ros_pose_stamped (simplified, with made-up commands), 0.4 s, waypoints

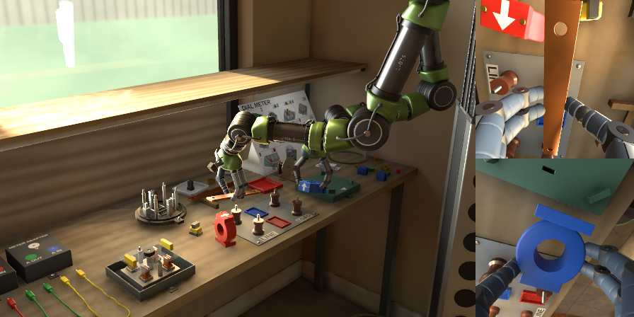R 362 -82 78, 0 23 -97, -100 9 2, 65, tips 0 -45 145, 12 40 147, -12 34 146. L 584 139 109, -5 -3 -100, 86 -50 -3, 19, tips 0 18 145, 12 -18 146, -12 -18 146. Base. Camera 208 1437 702, 25 -91 -33, -97 -26 -1
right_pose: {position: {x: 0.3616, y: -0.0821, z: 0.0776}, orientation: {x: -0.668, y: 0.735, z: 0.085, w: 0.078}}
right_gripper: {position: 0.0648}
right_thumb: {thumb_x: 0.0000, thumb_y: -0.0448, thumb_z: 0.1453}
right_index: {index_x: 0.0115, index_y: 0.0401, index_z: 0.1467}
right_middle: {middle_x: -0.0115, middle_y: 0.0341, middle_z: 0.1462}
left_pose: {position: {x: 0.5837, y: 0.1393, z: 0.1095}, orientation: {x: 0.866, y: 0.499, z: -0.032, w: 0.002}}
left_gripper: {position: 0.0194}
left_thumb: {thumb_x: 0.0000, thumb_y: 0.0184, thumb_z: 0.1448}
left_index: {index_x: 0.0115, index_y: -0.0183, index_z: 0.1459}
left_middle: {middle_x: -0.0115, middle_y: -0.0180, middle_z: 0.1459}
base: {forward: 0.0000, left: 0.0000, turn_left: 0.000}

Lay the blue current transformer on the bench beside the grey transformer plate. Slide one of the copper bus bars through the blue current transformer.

right_pose: {position: {x: 0.3850, y: -0.0898, z: 0.0732}, orientation: {x: -0.674, y: 0.738, z: 0.033, w: 0.003}}
right_gripper: {position: 0.0498}
right_thumb: {thumb_x: 0.0000, thumb_y: -0.0275, thumb_z: 0.1439}
right_index: {index_x: 0.0115, index_y: 0.0214, index_z: 0.1437}
right_middle: {middle_x: -0.0115, middle_y: 0.0233, middle_z: 0.1439}
left_pose: {position: {x: 0.5832, y: 0.1392, z: 0.1105}, orientation: {x: 0.866, y: 0.499, z: -0.032, w: 0.002}}
left_gripper: {position: 0.0047}
left_thumb: {thumb_x: 0.0000, thumb_y: 0.0027, thumb_z: 0.1386}
left_index: {index_x: 0.0115, index_y: -0.0049, index_z: 0.1413}
left_middle: {middle_x: -0.0115, middle_y: -0.0034, middle_z: 0.1402}
base: {forward: -0.0001, left: -0.0001, turn_left: 0.000}
